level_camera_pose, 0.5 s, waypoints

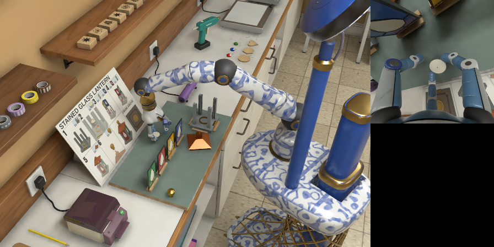R -110 1176 1302, 19 98 3, -96 19 -18, 42, tips 0 -28 146, 25 14 147, -25 14 147. Base. Camera 1230, 0 65 76, 100 0 0
R472794576519598503404519482042t500500500i500500500m500500500 B500500500

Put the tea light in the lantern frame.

R488771582515599501401515499040i498500499m502500499
